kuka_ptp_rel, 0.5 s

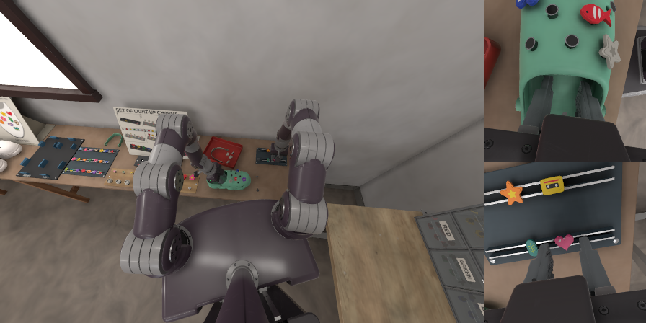R joints 20 57 33 74 -1 17 -1, 443 -329 47, 1 -1 -100, -31 -95 0, 34. L joints -15 68 9 100 -97 -25 4, 376 7 51, -13 -40 -91, -95 30 0, 30. Torso joints 822. Base. Head -13 61. Camera 7 -16 900, 47 -11 -87, -23 -97 0

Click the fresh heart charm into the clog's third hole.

R: PTP_REL {A1 -0.18, A2 3.09, A3 -0.28, A4 -2.32, A5 -0.06, A6 -0.49, A7 0.24}
L: PTP_REL {A1 0.09, A2 -0.01, A3 -0.06, A4 0.02, A5 -0.20, A6 -0.02, A7 0.13}
L: GRIP(30.3)
